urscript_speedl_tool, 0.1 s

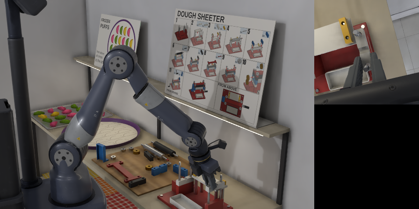R 189 733 1359, 30 93 21, 57 0 -82, 17. Base. Camera 1669, 0 31 95, 100 0 0

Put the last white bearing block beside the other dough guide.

speedl(in_tool([-0.045, 0.005, 0.109, 0.00, 0.00, 0.00]), a=5)
rq_move(234)
set_base([0.000, 0.000, 0.00])
